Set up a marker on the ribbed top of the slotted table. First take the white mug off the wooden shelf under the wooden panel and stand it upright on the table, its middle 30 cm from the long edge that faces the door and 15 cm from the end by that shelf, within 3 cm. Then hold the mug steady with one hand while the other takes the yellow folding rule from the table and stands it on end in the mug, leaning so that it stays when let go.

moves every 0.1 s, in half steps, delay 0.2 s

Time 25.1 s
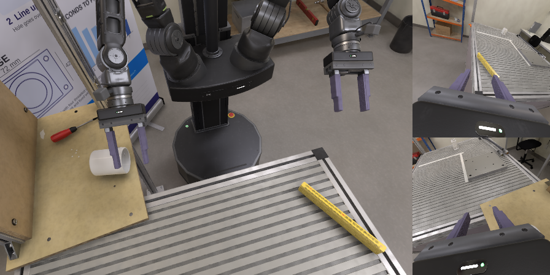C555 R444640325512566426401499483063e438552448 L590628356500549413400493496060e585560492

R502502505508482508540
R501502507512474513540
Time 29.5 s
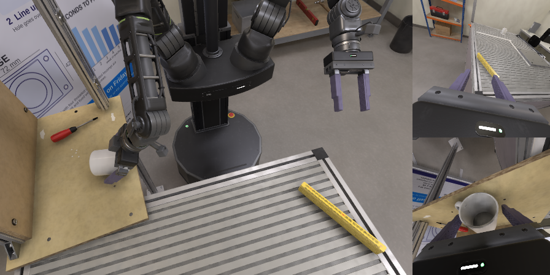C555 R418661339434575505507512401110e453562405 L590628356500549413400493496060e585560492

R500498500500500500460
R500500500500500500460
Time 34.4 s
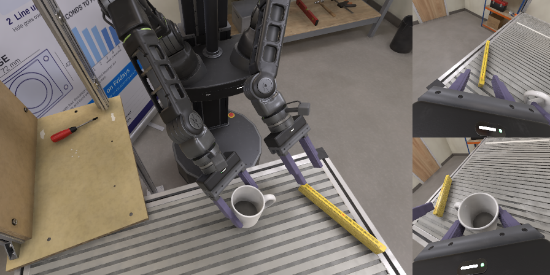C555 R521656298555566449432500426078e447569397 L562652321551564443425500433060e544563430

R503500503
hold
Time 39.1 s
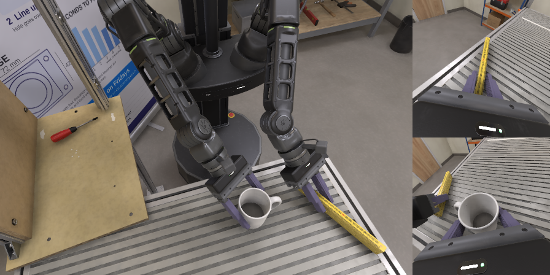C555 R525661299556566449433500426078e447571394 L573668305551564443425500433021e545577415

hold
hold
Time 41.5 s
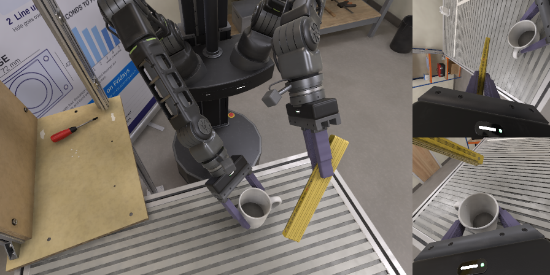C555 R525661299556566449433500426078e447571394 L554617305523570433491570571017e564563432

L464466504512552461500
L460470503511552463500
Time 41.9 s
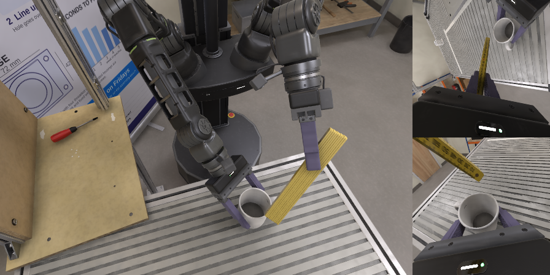C555 R525661299556566449433500426078e447571394 L546610305517572432539558571017e565564431

L466486503506542470500
L469492502505536476500
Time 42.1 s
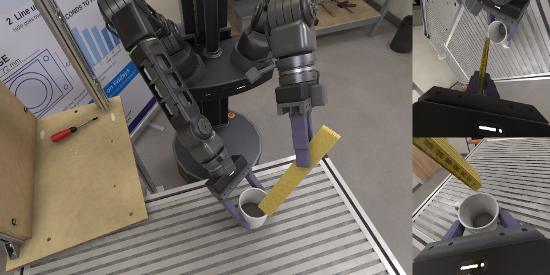C555 R525661299556566449433500426078e447571394 L542607305513573432560549564017e565564430

L477496503503528482500
L481498503502520486500
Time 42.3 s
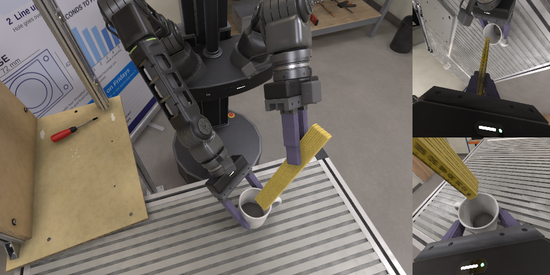C555 R525661299556566449433500426078e447571394 L538605306510573432575539554017e564565429

L490500504501510492500
hold
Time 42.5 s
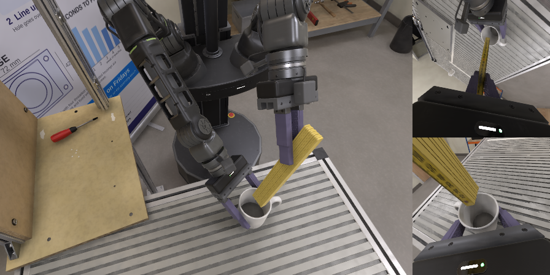C555 R525661299556566449433500426078e447571394 L535605306508573433583533545017e564565429

hold
hold
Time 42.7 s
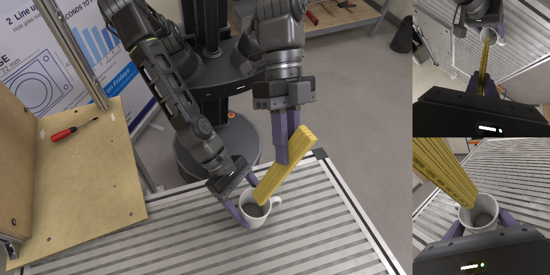C555 R525661299556566449433500426078e447571394 L534605306508574433586529542017e564565428

L499516502498500504500
L499538502498500506500
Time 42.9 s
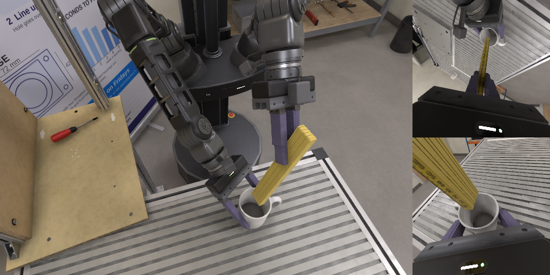C555 R525661299556566449433500426078e447571394 L533605306508574433586529542017e564565428

L501554503497500507500
L499562502497500507500e510498506
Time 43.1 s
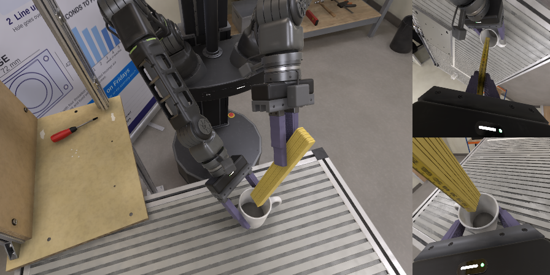C555 R525661299556566449433500426078e447571394 L533607306507573432586530542017e564565428

L499562502495500507500e505498504
L497556503495502507500
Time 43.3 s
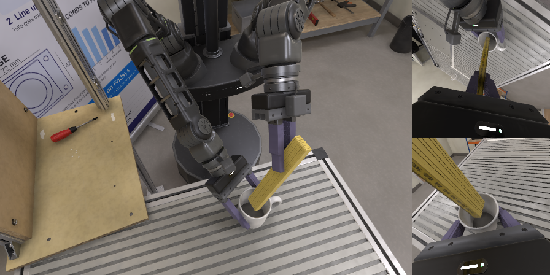C555 R525661299556566449433500426078e447571394 L533615306505573431585534541017e566565429

L498550504497502507500
L501544503498500506500
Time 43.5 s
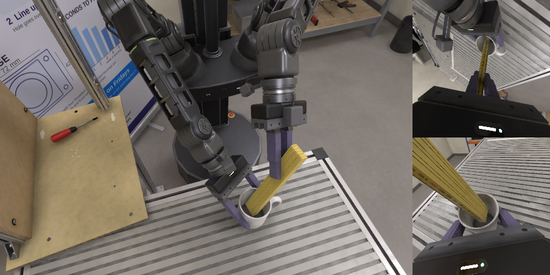C555 R525661299556566449433500426078e447571394 L533622305503571430584536541017e566565430

L499534502498500506500
L499526502498500504500
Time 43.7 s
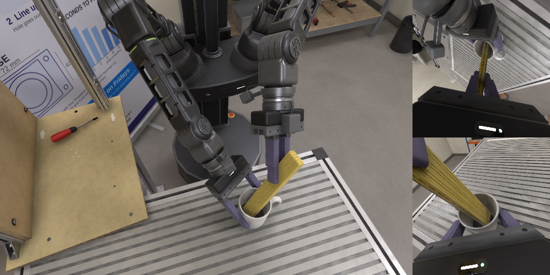C555 R525661299556566449433500426078e447571394 L533627305501571429583539540017e567565430

L501520503
L501514503499500502500
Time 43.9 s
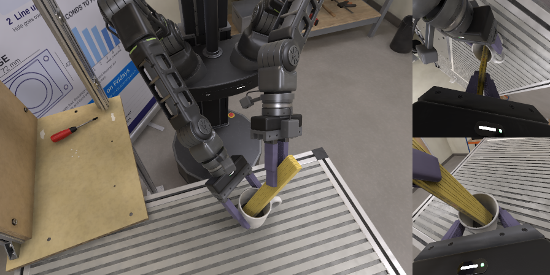C555 R525661299556566449433500426078e447571394 L532630305500570429583540539017e568565429

hold
hold
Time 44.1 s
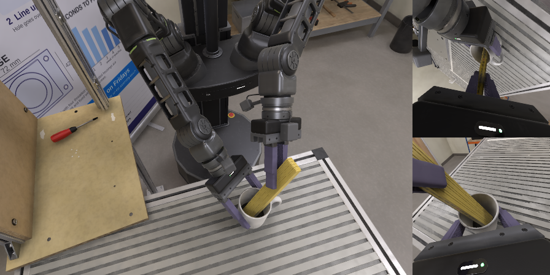C555 R525661299556566449433500426078e447571394 L533633305499570429582541540017e568566429

L498498504
hold
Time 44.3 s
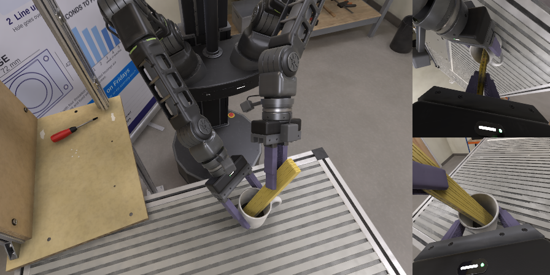C555 R525661299556566449433500426078e447571394 L533634305499570428582542539017e568566429

L499498502500500500537
hold
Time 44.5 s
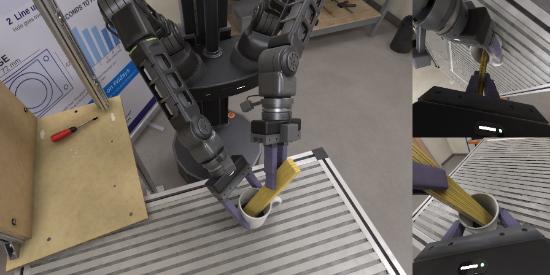C555 R525661299556566449433500426078e447571394 L532634305499570429582542539017e568566429

hold
hold
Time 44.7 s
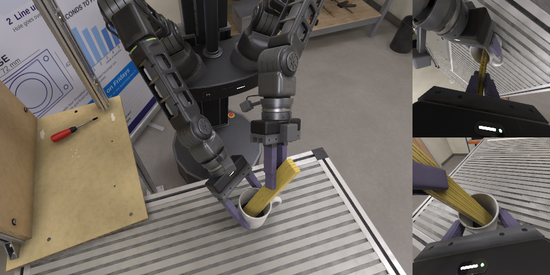C555 R525661299556566449433500426078e447571394 L532634305499570429582542539017e568566429

hold
hold
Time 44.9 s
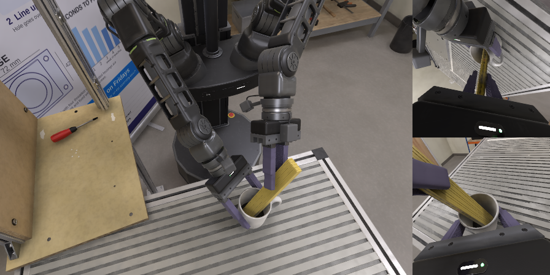C555 R525661299556566449433500426078e447571394 L532634305499570429582542539028e568566429

hold
hold
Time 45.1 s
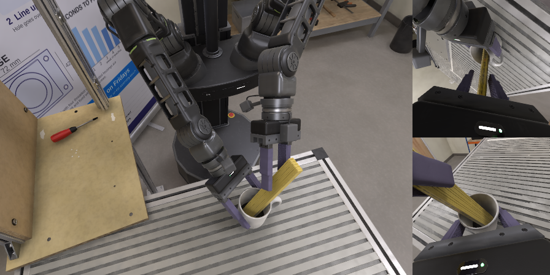C555 R525661299556566449433500426078e447571394 L532634305499570429582542539046e568566429

R501498503500500500532 L502496505
L502486516
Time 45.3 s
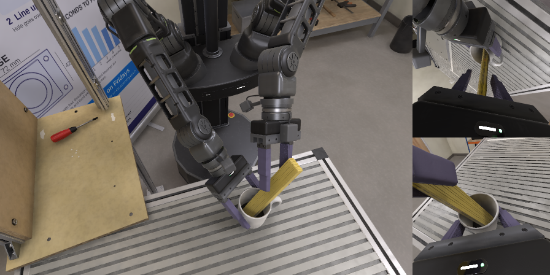C555 R525661299556566449433500426078e447571394 L532634305499570429582542539054e568566429

L505470526
L507452535
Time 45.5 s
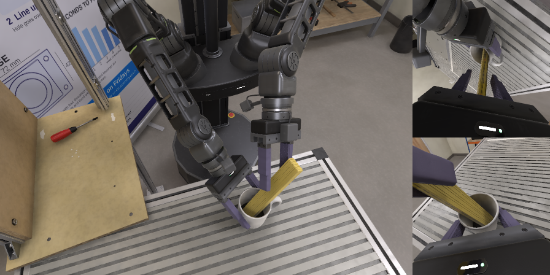C555 R525661299556566449433500426078e447571394 L533633306499570429582542539054e568566429

L514436540
L517426542
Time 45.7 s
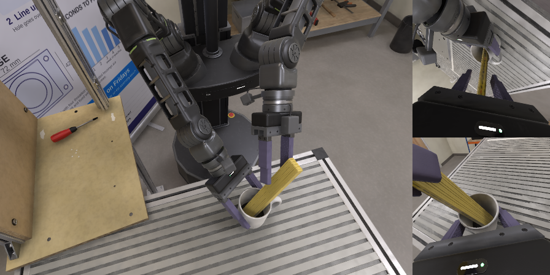C555 R525661299556566449433500426081e447571394 L533629309499570428582542539054e569564432

L523422538
L522428531
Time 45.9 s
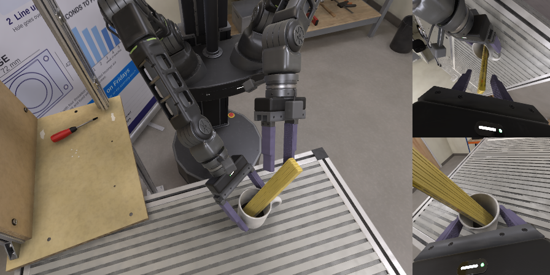C555 R525661299556566449433500426099e448571394 L535622313499570428582542539054e570561437

R498496504 L520436525
R488484513 L518448520
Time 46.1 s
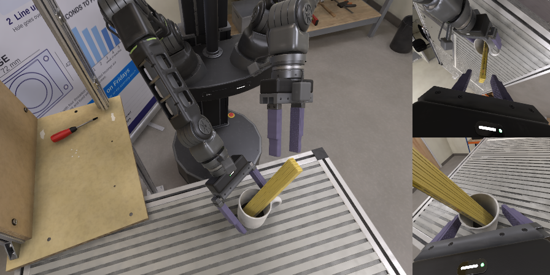C555 R525661299556566449433500426110e448571394 L537613317499570428582542539054e572559442

R476468522 L515460515
R465450533 L507476509
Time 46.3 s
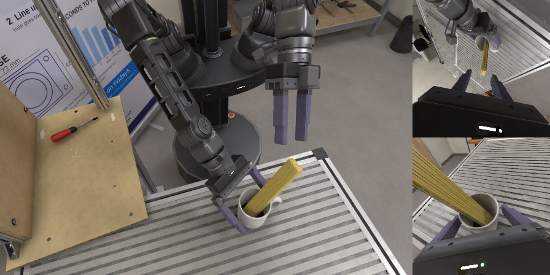C555 R525660299556566449433500426110e447571394 L539607319499570428582542539054e573558446

R460436540
R462432540
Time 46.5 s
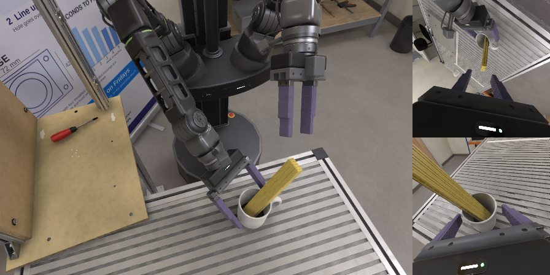C555 R521656302556566449432500426110e446569397 L541603321499570428582542539054e574558448

R464434535
R472440525
